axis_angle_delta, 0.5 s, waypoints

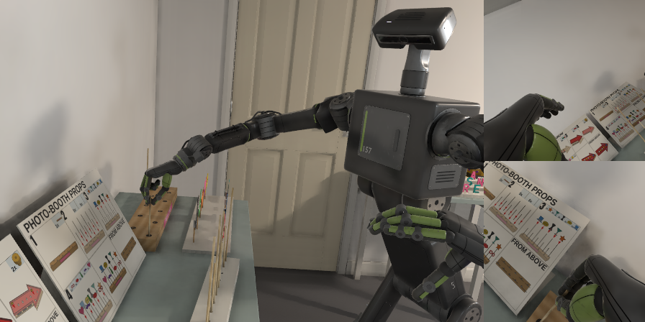R 605 -387 919, 27 14 -95, 95 -16 25, 0, tips 15 41 122, 16 57 126, 4 48 121, -10 40 66, -22 38 59. L 446 423 1107, 55 -56 -62, -43 44 -79, 96, tips 15 12 123, 21 -106 124, 4 -106 125, -13 -107 122, -28 -104 102. Base. Camera 902 817 1371, -43 -87 -24, -90 42 8

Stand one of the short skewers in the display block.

right position: 0.1 0.0 -0.6; thumb: 0.0 -0.1 -0.1; index: 0.0 0.0 0.0; middle: 0.0 0.3 0.2; ring: 0.0 0.0 0.0; little: 0.0 0.0 0.0
left position: 0.0 0.0 0.0; rotation: -1.00 -0.03 0.01 0.1
base: 0.0 0.0 0.0
